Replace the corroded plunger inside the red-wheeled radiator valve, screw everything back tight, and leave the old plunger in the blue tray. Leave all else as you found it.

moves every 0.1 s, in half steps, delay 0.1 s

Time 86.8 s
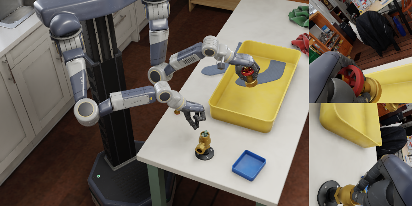C542 R522814559518593468588500548000t515539625i517550625m506544574r490540565l478539559e415768542 L583793607531595498405531505020t516470623i520434624m504435623r487436622l472434610e486801634

R507496493
R508496490
R508496490e511486495
R509496492e511486495
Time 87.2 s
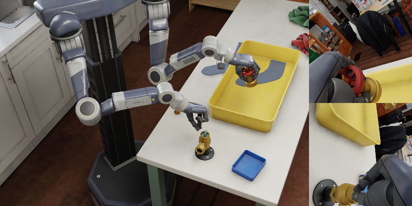C542 R524813557518593468588500548000t515539625i517550625m506544574r490540566l478539559e417767542 L583793607531595498405531505020t516470623i520434624m504435623r487436622l472434610e486801634

R507496493e509494499
hold
R496496501
R493488504
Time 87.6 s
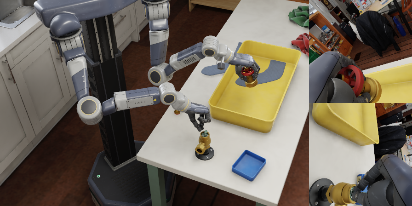C542 R526813556518593468588500548000t515539625i517550625m506544574r490540566l478539559e419766541 L583793607531595498405531505020t516470623i520434624m504435623r487436622l472434610e486801633

R493478504
R495472503
R497470502
R498470501
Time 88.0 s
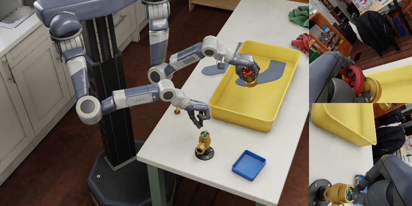C542 R525809556518593468588500548000t515539625i517550625m506544574r490540566l478539559e419764540 L583793607531595498405531505020t516470623i520434624m504435623r487436622l472434610e486801633

R500470500t500503499
R502480496t500499499i499506501
R507490493t500491500i498514502l501500501
R511496491t500487499i498521501
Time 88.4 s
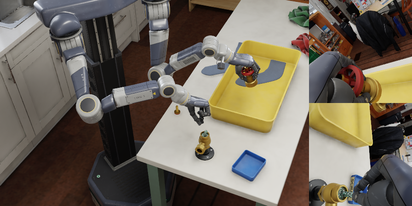C542 R526804555518593468588500548000t514538625i517551626m506544574r490540566l478539559e420762539 L583793607531595498405531505020t516470623i520434624m504435623r487436622l472434610e486801633

R509498489t500488500i498520501
R508498490i499510499 Lt501478493i500515496
R507498493t500498500i499502498
Ri500498499
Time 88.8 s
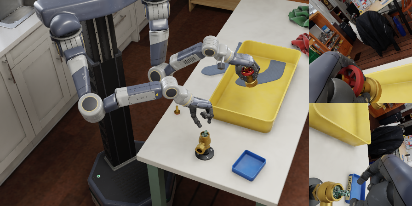C542 R529803553518593468588500548017t514525624i515570627m506544574r490541566l479539560e422761540 L583793607531595498405531505020t515470623i521435624m504435623r487436622l472434610e486801633

R499498498 Lt502479493i499513496
hold
Lt502480494
R495500503t500503500i500495500
R486500504t500504500 Lt502479493i499514496
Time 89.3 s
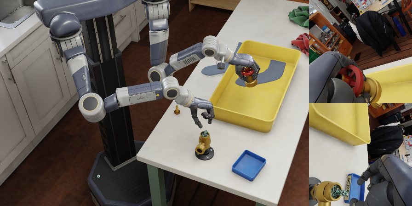C542 R529803552518593468588500548015t515526624i515569626m506544574r490541566l479539560e422761540 L583793607531595498405531505020t515470623i521435624m504435623r487436622l472434610e486801633

R477498506t500504500i500494500
R471498507t500504500i500494500
R471498507t500504500i500494500e478500493 Lt503477493
R472498509i501494500
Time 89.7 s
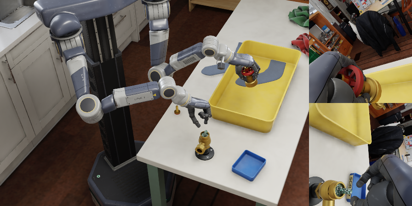C542 R525803553518593468588500548008t515530624i515562626m506544574r490541566l479539560e419762539 L583793607531595498405531505020t515470623i521435624m504435623r487436622l472434610e486801633

R471498507t500504500i501494500
R471500507t500504500i501494499
R471500507t500504500i501495499
R474498508t500504500 Lt503478493i499513496
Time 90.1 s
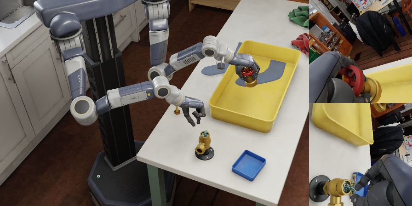C542 R520803555518593468588499548000t515534624i516555626m506544574r490541566l479539560e414763538 L583793607531595498405531505020t515470623i521435624m504435623r487436622l472434610e486801633

R480498506t500504500i500498500
R488498503t500504500
Rt500505500i500498500
Rt500501499
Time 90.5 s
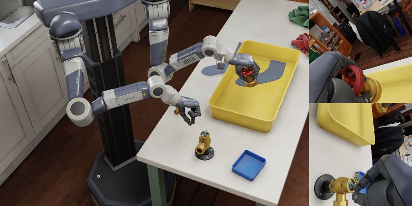C542 R516803556518593468588499548000t515539624i517552626m506544574r490541566l479539560e410764538 L583793607531595498405531505020t515470623i521435624m504435623r487436622l472434610e486801633

Rt501506498i501493498m500500499r500500499l500500499
Rt501505498i501494498m500500497r500500497l500500497
hold
Rm500500497r500500497
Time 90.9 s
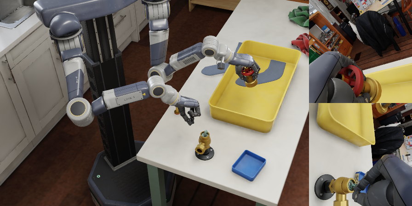C542 R516803556518593468588500548000t515539624i517550625m506544572r490541564l479539558e410764538 L583793607531595498405531505020t515470623i521435624m504435623r487436622l472434610e486801633

Rt500505499i500498499m500500498l500501499
Rt500505499i500499500m500500499
Rt500505499m500500501r500500501l500501500
Rt500504499i500501500l500500501
Rt501506498i501497499
Ri501497499m500500499
Rt500503499i501500500m500499500
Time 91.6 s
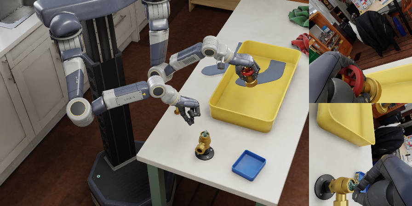C542 R516803556518593468588500548000t515539625i518550625m506543571r490540563l478540557e411764538 L583793607531595498405531505020t515470623i521435624m504435623r487436622l472434610e486801633

Ri500500499m500500501
Rr500500501
R496504501l501500501
R496516501i500501500m500500501
R497526502
R497530502
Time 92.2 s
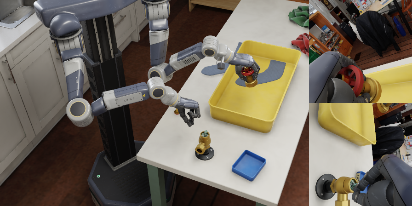C542 R516806556518593468588500548000t514538625i517549625m506544572r490540564l479540558e410765538 L583793607531595498405531505020t515470623i521435624m504435623r487436622l472434610e486801633

R498528501
R500526500
R503520501
R509510499t500503499
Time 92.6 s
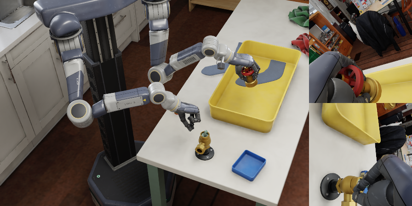C542 R516812556518593468588500548000t514538625i518550625m506543573r490540564l479540558e410768540 L583793607531595498405531505020t515470623i521435624m504435623r487436622l472434610e486801633

R512502499
R513498498
R512498497e517486496
R512498497e515488497
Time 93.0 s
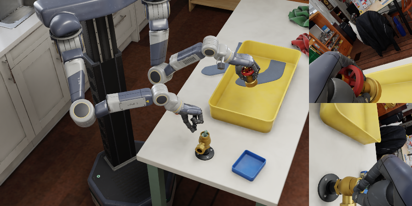C542 R519813555518593468588500548000t514538625i518549625m506543573r490540564l479540558e412768540 L583793607531595498405531505020t515470623i521435624m504435623r487436622l472434610e486801633

R512498497
R512498499500500500500
R513498498
R513498498
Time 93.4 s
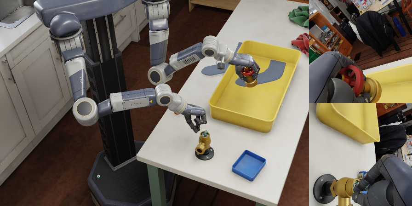C542 R522813554518593468588500548000t514538625i518549625m506543573r490540564l479540558e415766540 L583793607531595498405531505020t515470623i521435624m504435623r487436622l472434610e486801634

hold
R497496502
R489492502
R489482502
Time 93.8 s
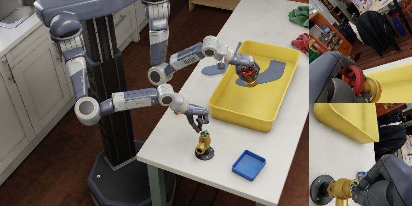C542 R524813554518593468588500548000t514538625i518549625m506543573r490540564l479540558e417766540 L583793607531595498405531505020t515470623i521435624m504435623r487436622l472434610e486801634

R494472502
R497468502
R498468501
R503470501
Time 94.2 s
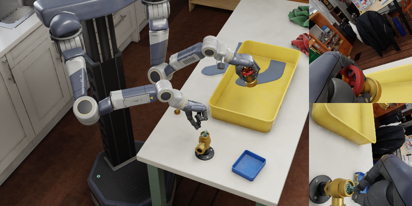C542 R523807554518593468588500548000t514538625i518549625m506543573r490540564l479540558e416764539 L583793607531595498405531505020t515470623i521435624m504435623r487436622l472434610e486801634

R506478501t500502499i500503501
R509490499t500496499i499509501r500500501
R515496497t500489499i498520502m500500501l500500501
R515498497t500486500i497521501m500500502r500500502
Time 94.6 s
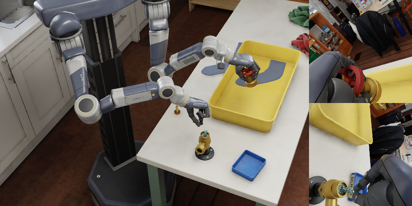C542 R525804553518593468588500548000t514537624i517553626m506543573r490540565l479540558e418762539 L583793607531595498405531505020t515470623i521435624m504435623r487436622l472434610e486801634

R515498497t500490500i498515499
R513498498i499504498
R508498497
hold
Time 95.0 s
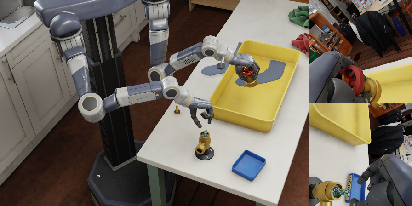C542 R529804553518593468588500548016t514525624i515570626m506543575r490540566l479540559e422761540 L583793607531595498405531505020t515470623i521435624m504435623r487436622l472434610e486801634

Rt501501500
R497500502 Lt504478492i499514496m501503499
hold
hold
R497508499 Lt503477492i499515496m500504499
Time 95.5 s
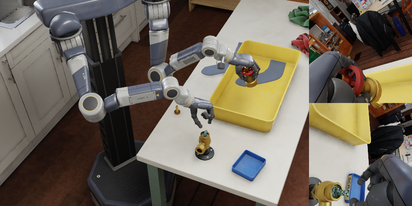C542 R529804553518593468588500548015t515526624i515569625m506543575r490540566l479540559e422761540 L583793607531595498405531505020t516470623i521435624m504435623r487436622l472434610e486801634

R499518498
R499526498e502506503
R501528497
R499526498 Lt502478492i500513496
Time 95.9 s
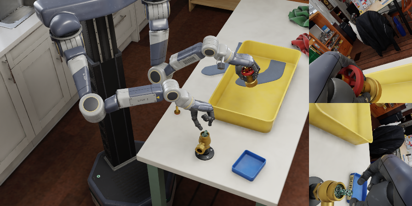C542 R529807552518593468588500548015t515526624i515569625m506543575r490540566l479540559e422762540 L583793607531595498405531505020t516470623i521435624m504435624r487436622l472434610e486801634

R498522501 Lt502479493
R496516501
R497512499
hold
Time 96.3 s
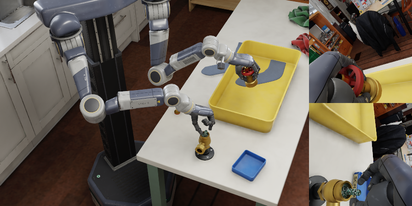C542 R529813552518593468588500548015t515526624i515569625m506543575r490540566l479540559e422764541 L583793607531595498405531505020t516470623i522435624m504435624r487436622l472434610e486801633

hold
R497498502
hold
Lt502480494m500503499
R497498502
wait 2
R497498502t500503500i500497500
hold
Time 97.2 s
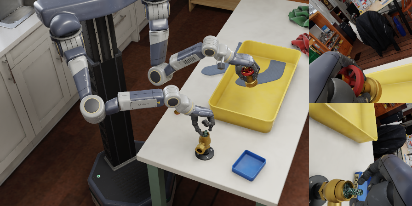C542 R530814552518593468588500548015t515526624i515569625m506543575r490540566l479540559e422765542 L583793607531595498405531505020t516470623i522435624m504435624r487436622l472434610e486801634

Ri500497500
Rt500502500i500497500
Rt500502500i500497500
Ri500497500
Rt499503500i500496500
hold
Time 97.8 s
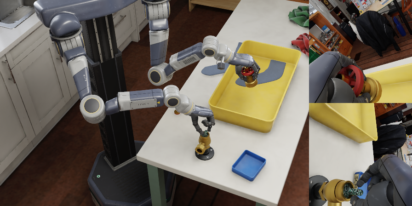C542 R529814552518593468588500548008t516530624i515563626m506543574r490540566l479540559e422765542 L583793607531595498405531505020t516470623i522435624m504435624r487436622l472434610e486801634

Ri500496500
Rt500503500i500496500
hold
Rt500503500i500496500
